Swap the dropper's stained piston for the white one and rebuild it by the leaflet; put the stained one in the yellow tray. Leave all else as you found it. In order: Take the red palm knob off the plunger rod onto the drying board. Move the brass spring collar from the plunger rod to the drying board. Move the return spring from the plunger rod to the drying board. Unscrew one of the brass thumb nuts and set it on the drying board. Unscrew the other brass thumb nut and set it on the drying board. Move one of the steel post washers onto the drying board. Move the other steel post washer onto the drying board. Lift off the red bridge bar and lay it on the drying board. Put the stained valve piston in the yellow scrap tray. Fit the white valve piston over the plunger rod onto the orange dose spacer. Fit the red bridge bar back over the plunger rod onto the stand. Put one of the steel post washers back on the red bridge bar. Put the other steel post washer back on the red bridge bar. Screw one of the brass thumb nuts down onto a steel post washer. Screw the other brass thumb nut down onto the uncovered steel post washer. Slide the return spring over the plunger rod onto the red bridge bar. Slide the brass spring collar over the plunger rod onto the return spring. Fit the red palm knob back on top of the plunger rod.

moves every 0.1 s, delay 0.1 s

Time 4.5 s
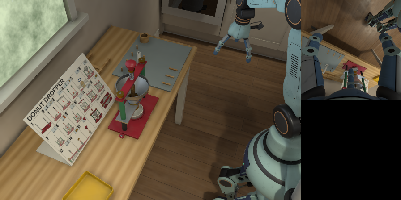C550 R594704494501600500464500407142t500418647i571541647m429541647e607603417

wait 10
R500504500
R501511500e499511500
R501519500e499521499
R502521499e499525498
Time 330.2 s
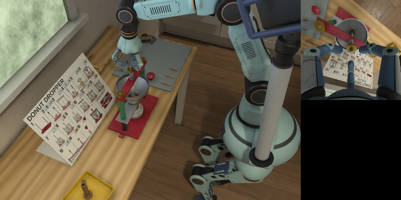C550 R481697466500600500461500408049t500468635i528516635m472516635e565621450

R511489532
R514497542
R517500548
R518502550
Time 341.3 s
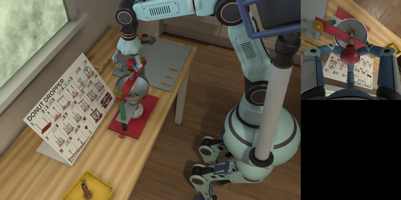C550 R481700465500600500461500408037t500472631i522513630m478512630e565621450

R500504500
R500500500
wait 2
R500501500t500513494i482489489m518490489
Rt500500501i499499501m501499501
Rt500498500i501501501m499500501
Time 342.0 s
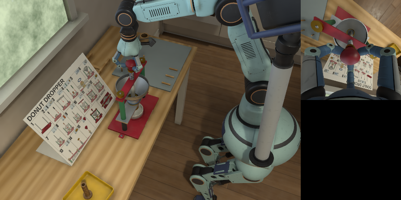C550 R481701465500600500461500408038t500471631i522513631m477512631e564621450

Rt500496501i502502500m498502500
Rt500494504i506504504m495504504
Ri507504505m493505505
Rt500498502
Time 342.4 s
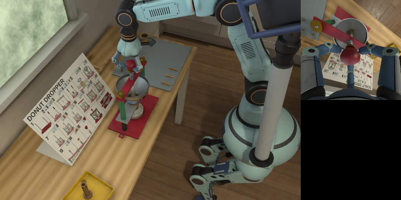C550 R481701465500600500461500408048t500466634i526516633m473515634e564621450

Rm498502501
Rt500501500i501500500
R500498500
Rt500500501
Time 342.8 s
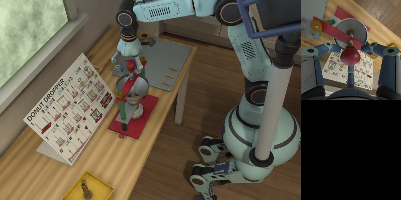C550 R481701465500600500461500408054t500465635i530518636m470518636e564621450

R500499500
hold
hold
R500492500
R500482500
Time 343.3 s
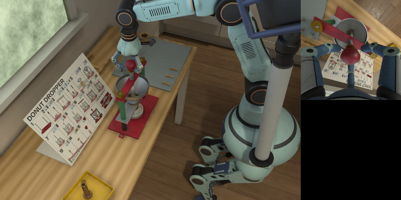C550 R481700465500600500461500408054t500465636i530518636m470518636e564621450

R500470500
R502462499
R507458497
R515459494
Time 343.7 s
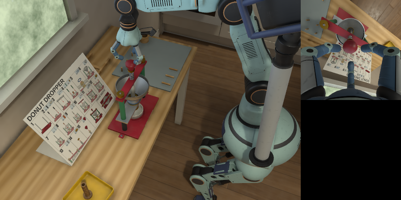C550 R482686465500600500461500408054t500465636i530518636m470518636e566620449

R526469490
R536479485
R541487483
R544492482
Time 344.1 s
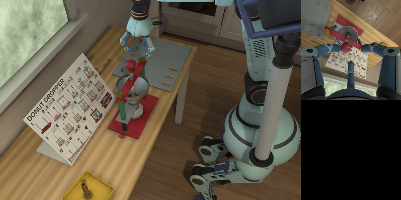C550 R494674460499600500461500408054t500465636i530518636m470518636e578615447

R543495483
R539496484
R530497488
R519498492
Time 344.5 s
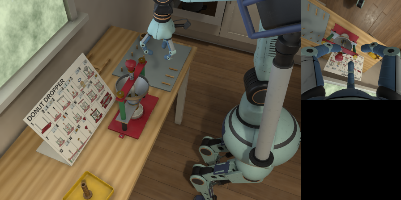C550 R512672452499600500461500408054t500465636i530518636m470518636e597610444

R509499496
hold
R500500500
hold
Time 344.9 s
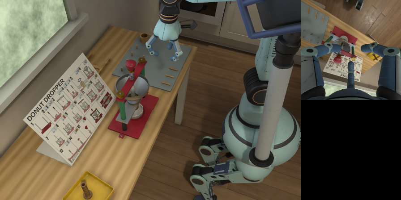C550 R515672451500600500461500408054t500465636i530518636m470518636e602610444

hold
hold
hold
hold
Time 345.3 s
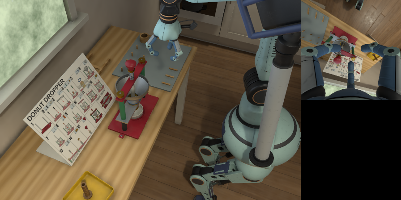C550 R515672451500600500461500408054t500465636i530518636m470518636e602610444

hold
hold
hold
hold
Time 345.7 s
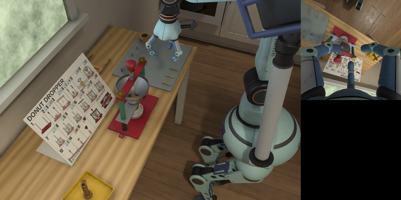C550 R515672451500600500461500408054t500465636i530518636m470518636e602610444

done
